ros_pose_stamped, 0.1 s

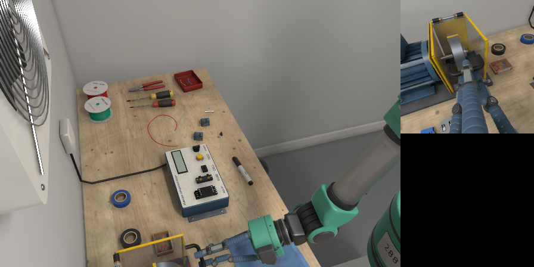R 721 -111 139, 93 -15 -34, 5 -86 52, 17. Camera 849 284 951, -22 -70 -68, -96 29 0
pose: {position: {x: 0.7207, y: -0.1107, z: 0.1386}, orientation: {x: 0.801, y: 0.171, z: 0.534, w: 0.207}}
gripper: {position: 0.0172}

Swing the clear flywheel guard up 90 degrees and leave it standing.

pose: {position: {x: 0.7197, y: -0.1109, z: 0.1393}, orientation: {x: 0.801, y: 0.171, z: 0.534, w: 0.207}}
gripper: {position: 0.0000}
